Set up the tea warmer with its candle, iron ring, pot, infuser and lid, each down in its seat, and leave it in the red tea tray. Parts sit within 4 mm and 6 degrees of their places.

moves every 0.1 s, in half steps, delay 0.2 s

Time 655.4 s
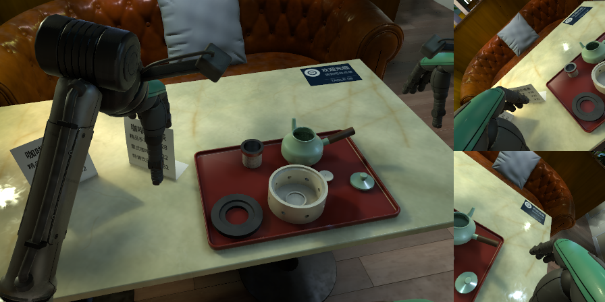C542 R594603395500600500492500600096t515488623i521606624m504606625r487607622l472604602e667588338 L472579342500600501507501400096t515512623i521394624m504394625r487393622l472396602e456589258

hold
B502499505
B508498519
B516496538
R498502504 B522495553
B525494560
L499500502 B526494562
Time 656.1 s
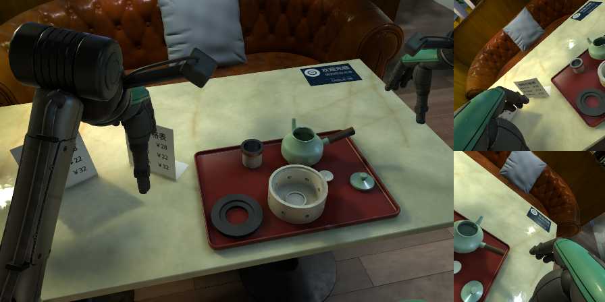C542 R583603399499600500485500599096t515488623i521606624m504606625r487607622l472604602e662588345 L466579337500600501515501401096t515512623i521394624m504394625r487393622l472396602e456589254

B523495557
B518496545
B511497528
B505499512
hold
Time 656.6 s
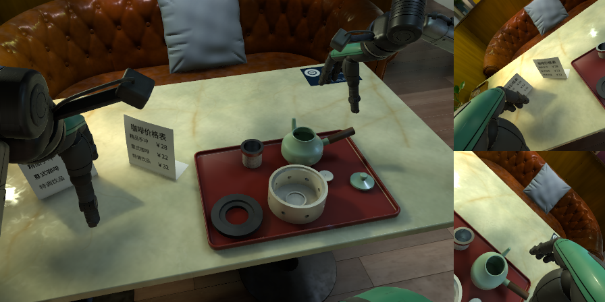C542 R553603408500600499465501594096t515488623i521606624m504606625r487607622l472604602e641588372 L451580324500600501534501406096t515512623i521394624m504394625r487393622l472396602e458589240

hold
hold
hold
hold
E488503
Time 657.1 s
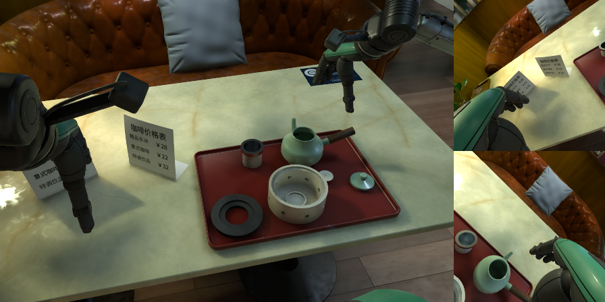C542 R552603408500600500464500593096t515488623i521606624m504606625r487607622l472604602e638588374 L450579323500600501535501406096t515512623i521394624m504394625r487393622l472396602e458589238

E464508
E440514
E430517
E443514
hold
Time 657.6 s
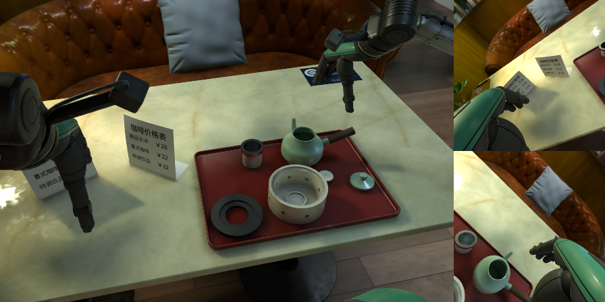C542 R552603408500600500464500593096t515488623i521606624m504606625r487607622l472604602e638588374 L450579323500600501535501406096t515512623i521394624m504394625r487393622l472396602e458589238

hold
hold
hold
hold
hold
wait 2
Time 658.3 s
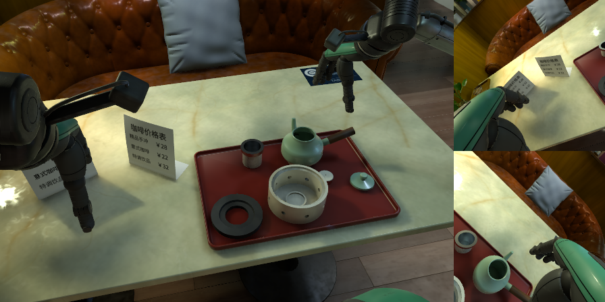C542 R552603408500600500464500593096t515488623i521606624m504606625r487607622l472604602e638588374 L450579323500600501535501406096t515512623i521394624m504394625r487393622l472396602e458589238

L497504497
L489510494500502496500
L482520491498504493500
L478528490497508490500e502528501
L474536488498510489500e502538505
L476544491499512487500e504546508
L476556495499518485500e505548510
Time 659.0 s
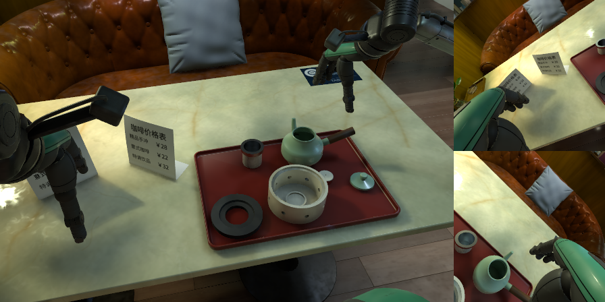C542 R552603408500600500464500593096t515488623i521606624m504606625r487607622l472604602e638588374 L447583322504600499532498405096t515512623i521394624m504394625r487393622l472396602e458592238

L482566502500522483500e505554515
L489572513502528482500e506556524
L501576526503534480500e508560537
L515578540505540481500e507560550
L531578556509546482500e509558561
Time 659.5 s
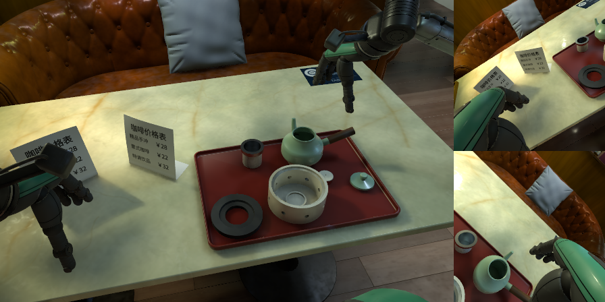C542 R552603408500600499464500593096t515488623i521606624m504606625r487607622l472604602e638588374 L442599321519598497514494401096t515512623i521394624m504394625r487393622l472396602e460606241

L547572570513552483500e511554574
L563560583514558486500e515544587
L579552593517562489500e516536595
L593538600519564494500
L604524600520566497500
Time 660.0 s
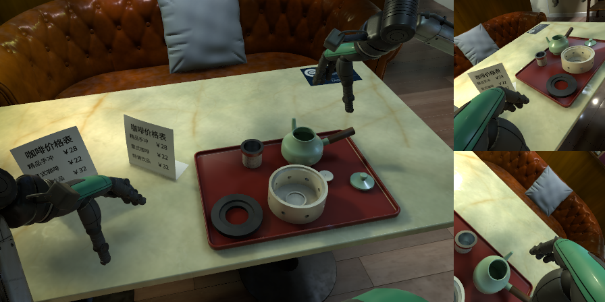C542 R552603408500600500464500593096t515488623i521606624m504606625r487607622l472604602e638588374 L452619337532594493468503405096t515512623i521394624m504394625r487393622l472396602e462620260

L612508596521566501500e525496605
L616500590522566504500e527484601
L615490581521564508500e528474598
L610484570519560511500e531466590
L602480559519556513500e532460580
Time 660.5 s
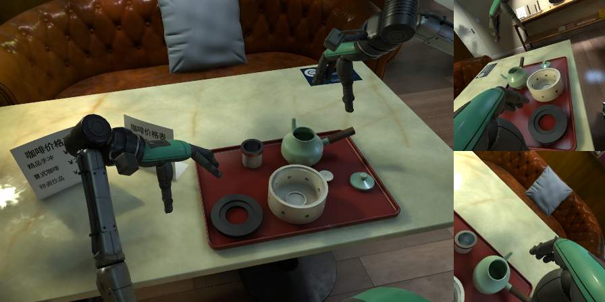C542 R552603408500600500464500593096t515488623i521606624m504606625r487607622l472604602e638588374 L480625364528595490419518443096t515512623i521394624m504394625r487393622l472396602e469622288

L593480547517552513500e531456571
L582480537514546514500e531456560
L570480530512540515500e528458551
L557482523510534512500e525462541
L544486518508526512500e521468531
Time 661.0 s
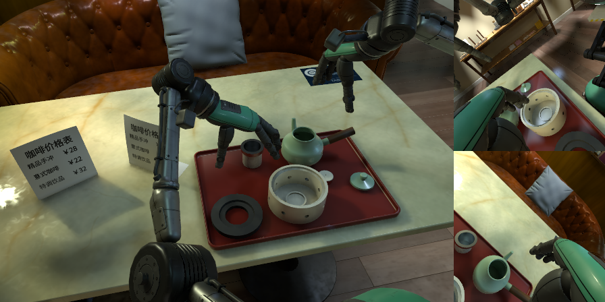C542 R552603408500600500464500593096t515488623i521606624m504606625r487607622l472604602e638588374 L506620379512599494401511494096t515512623i521394624m504394625r487393622l472396602e477611310

L534488512507520509500e516472521
L523492506504514506500
L511494504503508503500
hold
hold
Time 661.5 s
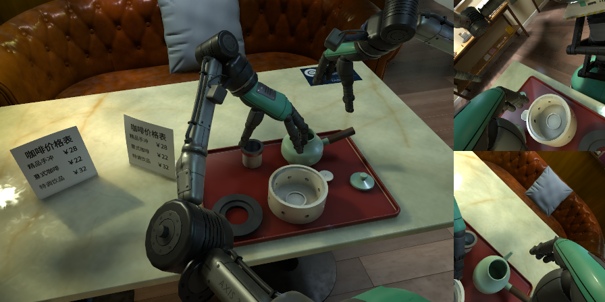C542 R552603408500600500464500593096t515488623i521606624m504606625r487607622l472604602e638588374 L517617384501600499402501518096t515512623i521394624m504394625r487393622l472396602e483602318

hold
hold
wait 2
Lm500502500
Li498500500m500519499r500511501l500502501
Li496500500m500544485r500542494l502524507
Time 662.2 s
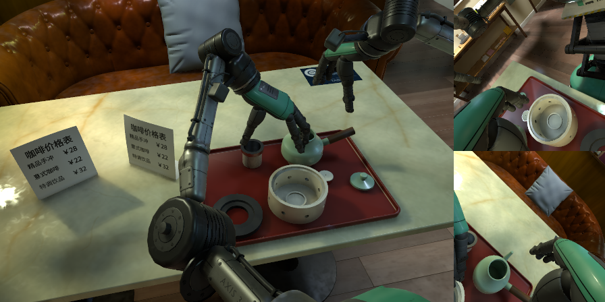C542 R552603408500600500464500593096t515488623i521606624m504606625r487607622l472604602e638588374 L517617384500600500402500519096t515512623i521394624m504394625r487393622l472396602e483602318

Li495500500m502556462r502564467l506554496
Li496500500m502543456r503553448l507562468
Lm502520467r502526452l504540454
Ll502514464
Lm500502493r500500492
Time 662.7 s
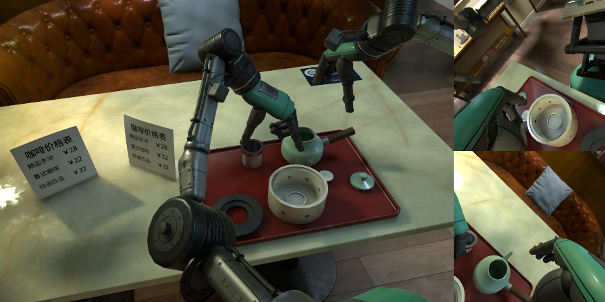C542 R552603408500600500464500593096t515488623i521606624m504606625r487607622l472604602e638588374 L517617384500600500402500519073t515512623i516395624m506454586r490460582l478458588e483602318

Li500503501m500500495r500499497l501499493
R514494507500492500500 L518494504t500494501i500511501e500488504
R534486519500480500500 L541486515t500489501i500516501e508472514
R548484526499470502500 L566482524t500488501i500514500l500500499e521462523
R547484528499464502500 L584488531t500487500i500512500e540470532
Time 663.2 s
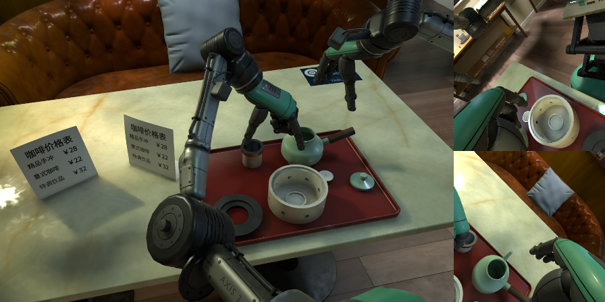C542 R554602409500600500460500592096t515488623i521606624m504606625r487607622l472604602e639588374 L519616385500600500402500519065t515509624i515402625m506457574r490460566l479461560e483601319

R544486525497462501500 L591506536t500487500i500507500e551486534
R540488523498462499500 L588530534t500495500i500503500e550494531
R542488526500462500500 L576552530501500498500t500488500i500514499m500500499r500500499l501500499e541502522
R543488527499462502500 L562572523t500498500i500502500m501500500r500501500l501500500e534518512
R542496524497468501500 L545586517t500496500e527534508
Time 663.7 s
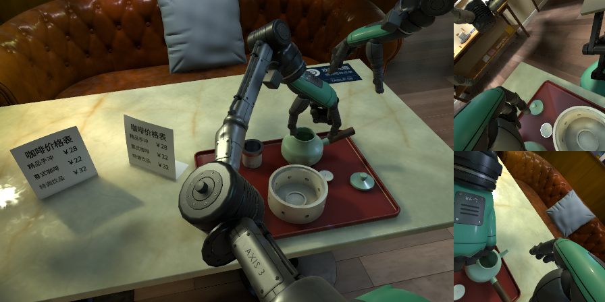C542 R566599416500600499432501574096t515488623i521606624m504606625r487607622l472604602e651589372 L541618394500600499402500519041t515493624i516416625m506456574r490459566l478461559e494595327

R539504523500474500500 L530586511501500498500m500500501r500500501e518538502
R526506516500482500500 L517582506e511536498
L509572503
L504560501
L503550499
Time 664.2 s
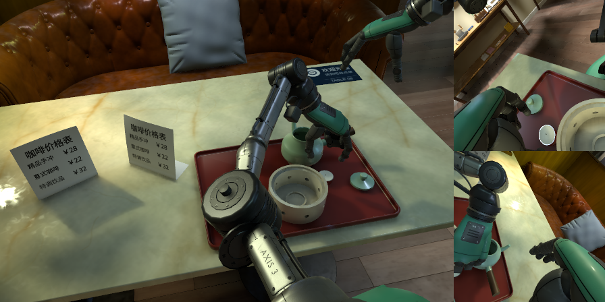C542 R575598422499600498417500555096t515488623i521606624m504606625r487607622l472604602e656591370 L551640398501600499402501519035t515488624i515419625m506456574r490460566l479461559e501602329

L503534499
L500514500
hold
hold
hold
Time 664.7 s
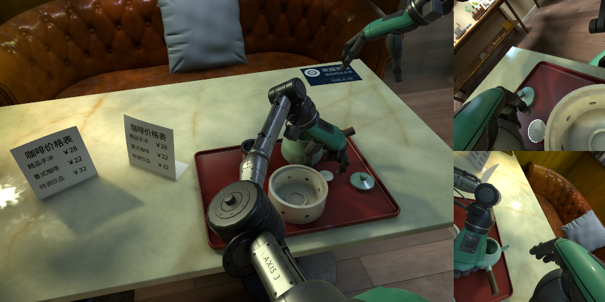C542 R575598422499600498417500555096t515488623i521606624m504606625r487607622l472604602e657591370 L551650398501600499402501519035t515488624i515419625m506456574r490460566l479461559e502607328

hold
hold
L501498498
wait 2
L500502500
L502512501
L506522502
L504524501
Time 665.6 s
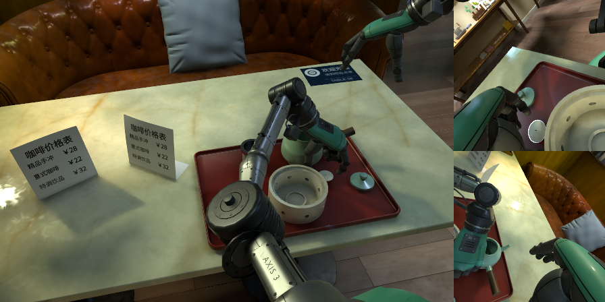C542 R575598422499600498417500555096t515488623i521606624m504606625r487607622l472604602e657591370 L551650398501600499402501519035t515488624i515419625m506456574r490460566l479461559e502607328

L502520501500498500500
L500512500
L499504497500500500500
hold
L500498500
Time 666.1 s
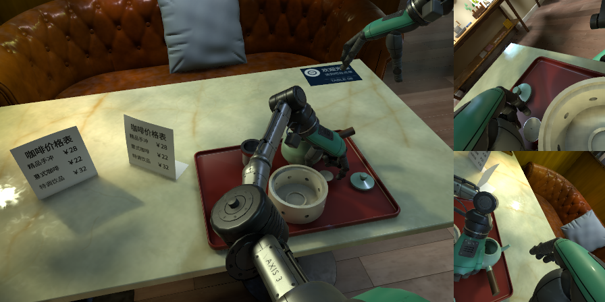C542 R575598422499600498417500555096t515488623i521606624m504606625r487607622l472604602e657591370 L552655398501600499402501518035t515488624i515419625m506456574r490460566l479461559e504609328

hold
hold
Lt500497500i500503500
Lt500494500i500505500
hold
Li500505500
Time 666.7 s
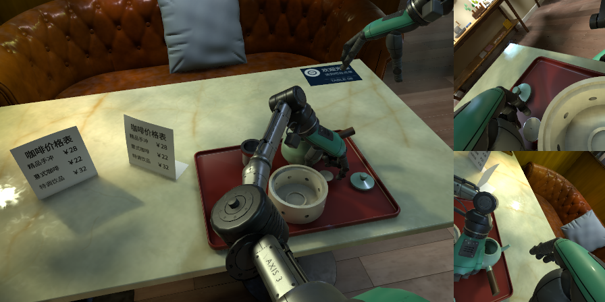C542 R575598422499600498417500555096t515488623i521606624m504606625r487607622l472604602e657591370 L552655398501600499402501518035t515487624i515419625m506456574r490460566l479461559e504609328

Lt500496500i500504500
Li500504500
Lt500496500i500504500
Lt500496500i500504500
Lt499496500i499504500
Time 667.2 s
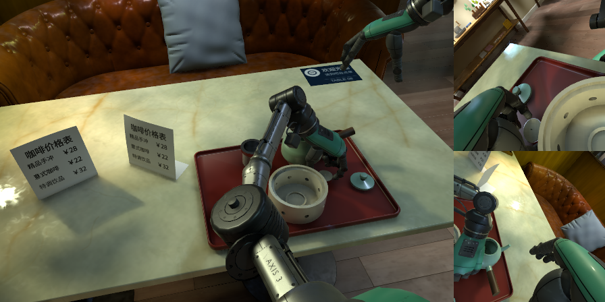C542 R575598422499600498417500555096t515488623i521606624m504606625r487607622l472604602e657591370 L552655398501600499402501518024t515480624i516426625m506456574r490460566l479461559e504609328

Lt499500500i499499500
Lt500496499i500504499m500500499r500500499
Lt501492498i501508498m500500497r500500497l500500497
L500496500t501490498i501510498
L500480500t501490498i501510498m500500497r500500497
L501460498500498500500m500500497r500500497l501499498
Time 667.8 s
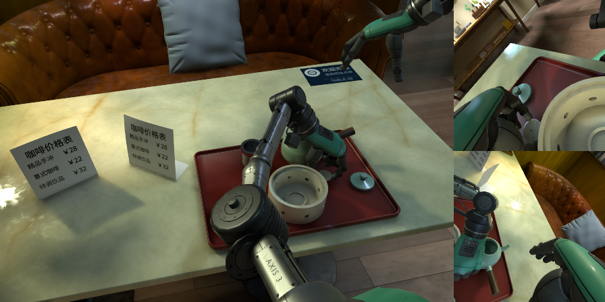C542 R575598422499600498417500555096t515488623i521606624m504606625r487607622l472604602e657591370 L552655398501600499402501518020t515477624i515429625m506456573r490460565l479461558e504609328

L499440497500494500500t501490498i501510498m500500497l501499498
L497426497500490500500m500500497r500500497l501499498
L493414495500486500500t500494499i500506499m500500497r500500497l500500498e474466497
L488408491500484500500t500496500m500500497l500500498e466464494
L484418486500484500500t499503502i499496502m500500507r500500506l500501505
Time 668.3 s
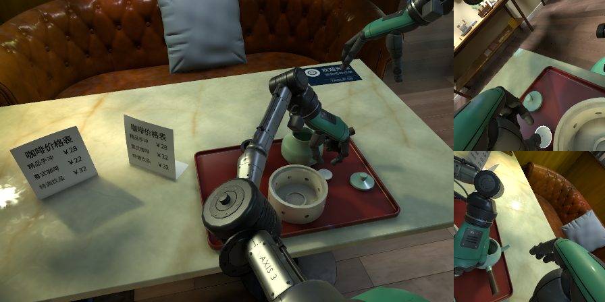C542 R575598422499600498417500555096t515488623i521606624m504606625r487607622l472604602e657591370 L551641398501600499401501513005t516468622i516439623m506456568r490460561l479460555e501605328

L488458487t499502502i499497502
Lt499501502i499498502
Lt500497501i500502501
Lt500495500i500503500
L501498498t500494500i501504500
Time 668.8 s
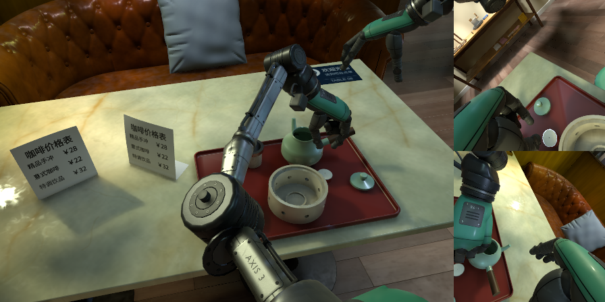C542 R575598422499600498417500555096t515488623i521606624m504606625r487607622l472604602e657591370 L549628395501600500400501504006t515468624i515437625m506457574r490460566l479461559e494600326

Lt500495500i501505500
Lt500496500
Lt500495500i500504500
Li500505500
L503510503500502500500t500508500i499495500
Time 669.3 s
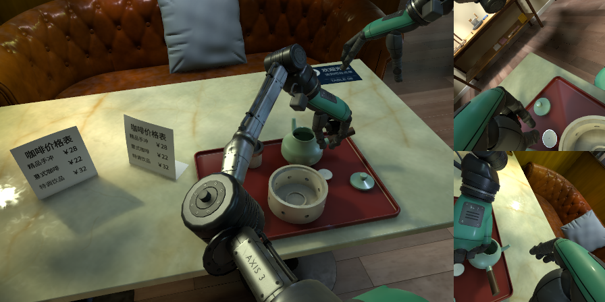C542 R575598422499600498417500555096t515488623i521606624m504606625r487607622l472604602e657591370 L549628395501600499400501504000t515461625i516443625m506457574r490460566l479461559e494600326

L507530509500504500500t500515500i499488500
L510548512500508500500t500520500i499482500
L512556513499512502500t499520500i499481500
L510558512499514502500t500517500i500484500
L507552509500514500500
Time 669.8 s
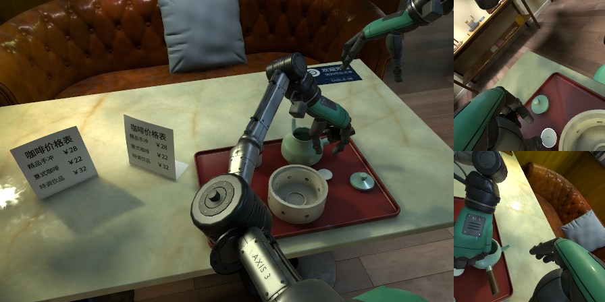C542 R575598422499600498417500555096t515488623i521606624m504606625r487607622l472604602e657591370 L550635397501600499400501509016t515474625i515431626m506456575r490460566l479461559e497602327

L504546506500510500500
L503540503499506502500
L502528501499504502500
L500512500
hold
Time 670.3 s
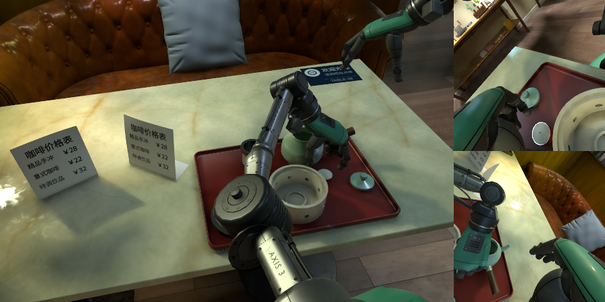C542 R575598422499600498417500555096t515488623i521606624m504606625r487607622l472604602e657591370 L552648399500600498402500518036t515488625i515419626m506456575r490460566l479461559e505605329

hold
L500516500
L500532500
L501534498
L501524498
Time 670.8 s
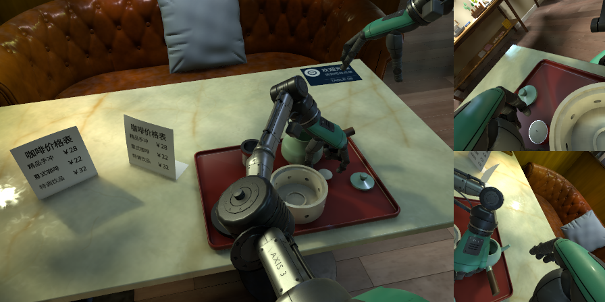C542 R575598422499600498417500555096t515488623i521606624m504606625r487607622l472604602e657591370 L552652399500600498402500519036t515488625i515419626m506456575r490460566l479461559e506606329

L500512500
L500504500
hold
hold
Lt500495500i500503500
Lt500493500i500505500
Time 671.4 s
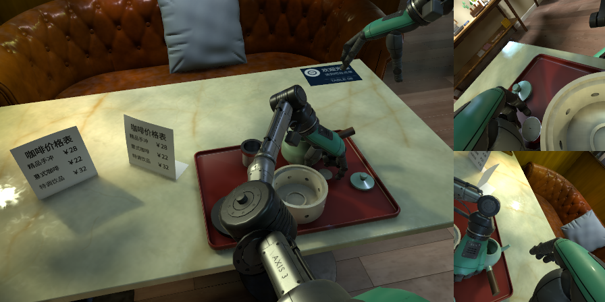C542 R575598422499600498417500555096t515488623i521606624m504606625r487607622l472604602e657591370 L552656399500600498402500519036t515488625i515419626m506456575r490460566l479461559e507608329

hold
Lt500495500i500505500
Lt500496500i500505500
Lt500496500i500506500
Lt500495500i500506500
Lt500495500i500506500
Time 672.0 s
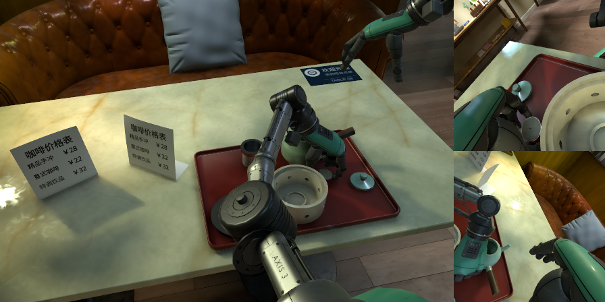C542 R575598422499600498417500555096t515488623i521606624m504606625r487607622l472604602e657591370 L552656399500600498402500519025t515480625i515425626m506456574r490460566l479461559e507608329

Lt500497499i500503499
Lt500493498i501507498m500500498r500500499l500500499
Lt500489497i501511497m500500497r500500497l500500497
Lt500488497i501512497l501500497
L501496498m500500497r500500497
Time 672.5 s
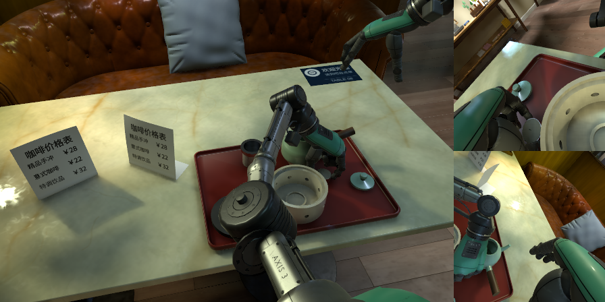C542 R575598422499600498417500555096t515488623i521606624m504606625r487607622l472604602e657591370 L552656399500600498402500519020t515478624i515429625m506456574r490460566l479461559e507608329

L501478498502498501500t501489498m500500497r500500497l501499498
L498458499502496501500m500500497l500500498e483482500
L496438499500492500500m500500497r500500497l500500498e477474500
L494422493500488500500t501488498m500500497r500500497l500500498
L488412487500484500500
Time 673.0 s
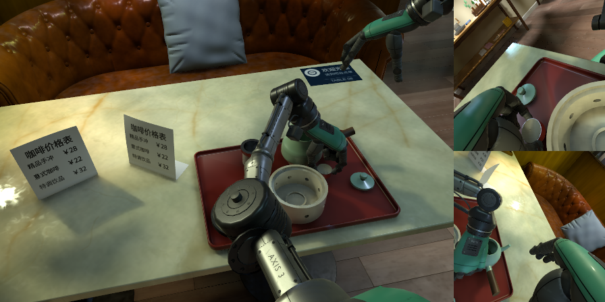C542 R575598422499600498417500555096t515488623i521606624m504606625r487607622l472604602e657591370 L551650399499600499401500516019t515477624i515430625m506456569r490460561l479460555e505607329

L478410479500480500500m500500497r500499497l500499498
L460428464500476500500
L446454450500476500500
L443490447498480499500m500499498r499499499l500499499e425512445
L448516451498484499500
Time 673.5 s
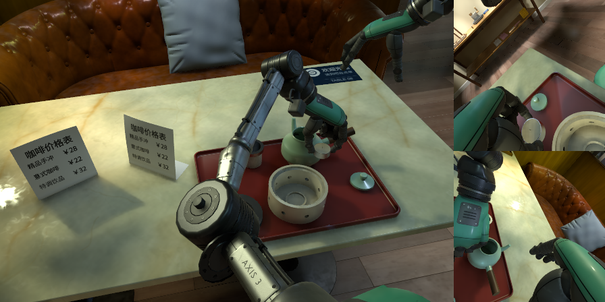C542 R575598422499600498417500555096t515488623i521606624m504606625r487607622l472604602e656591370 L545629393499600500400499498019t515477624i515430625m506456565r490459557l479459552e492602324

L456534458498486499500
L465536468500490500500r500498499
L476534478500494500500
L486530486498496499500
L494518493
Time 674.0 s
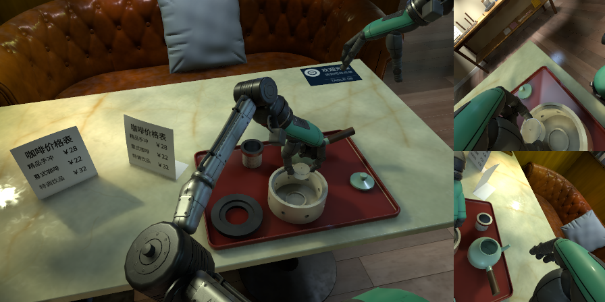C542 R575598422499600498417500555096t515488623i521606624m504606625r487607622l472604602e657591370 L533635382500600500401499485020t515477624i515430625m506455563r490458556l478458551e476607310

hold
hold
hold
L504506500
L506512500
L504524500
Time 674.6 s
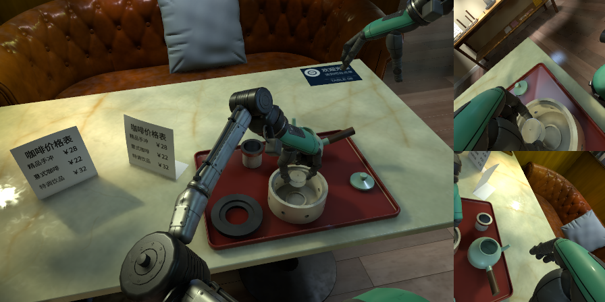C542 R575598422499600498417500555096t515488623i521606624m504606625r487607622l472604602e657591370 L532638381500600498401500484020t515477624i515430625m506455563r490457556l478458551e474609307

L503534499
L501540498
L500540500
L500534500
L501530498
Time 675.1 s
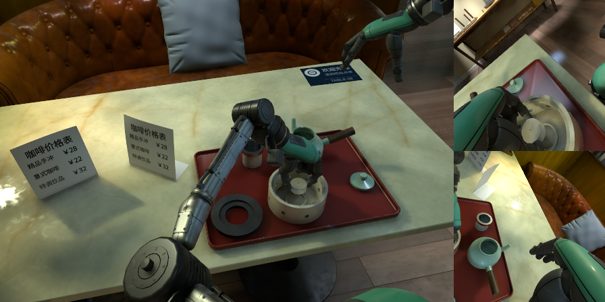C542 R575598422499600498417500555096t515488623i521606624m504606625r487607622l472604602e657591370 L533645381500600498401500484020t515477624i515430625m506455563r490457556l478458551e475612307

L500522500
L500516500
L500510500
L501508498
L501506498
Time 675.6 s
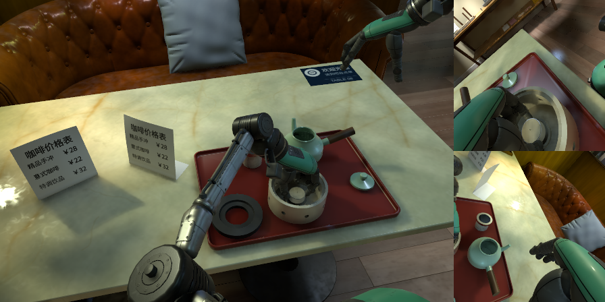C542 R575598422499600498417500555096t515488623i521606624m504606625r487607622l472604602e657591370 L533653381500600498401500484020t515477624i515430625m506455563r490457556l478458551e476615306

L498506499
L498504499
Le496494499
hold
hold
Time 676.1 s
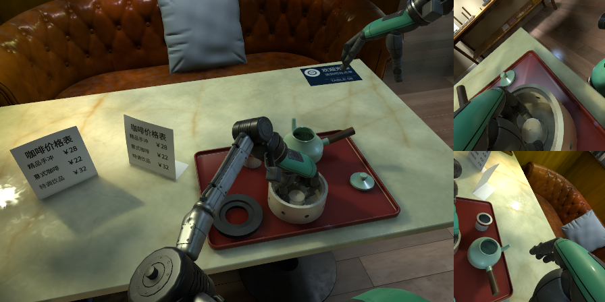C542 R575598422499600498417500555096t515488623i521606624m504606625r487607622l472604602e657591370 L532655381500600498401500484020t515477624i515430625m506455563r490457556l478458551e476616305

hold
Ri499500500m500493500r500499500
Ri497500500m500467494r500480501l501492504
Ri495500500m501444473r501448487l503463506
Ri495500500m502448456r502436457l507439486
Rm502470459r502456447l507444457
